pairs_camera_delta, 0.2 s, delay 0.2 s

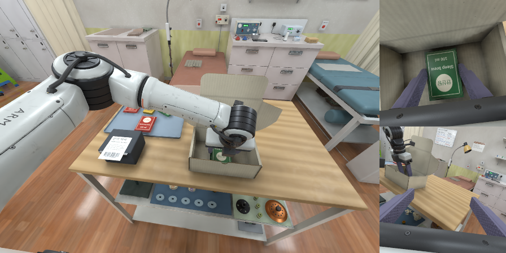R 495 211 238, -39 -57 72, 91 -37 20, 128. L 120 93 533, 6 38 92, 99 10 -10, 72. Base. Head 11 43. Camera 1268, 0 -73 -68

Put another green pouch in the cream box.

R: position x=+0 y=+0 z=+0 | L: grip=+12 | base forward=+0 left=+0 turn_left=+0.0 | head pan=-0.1 tilt=+0.0
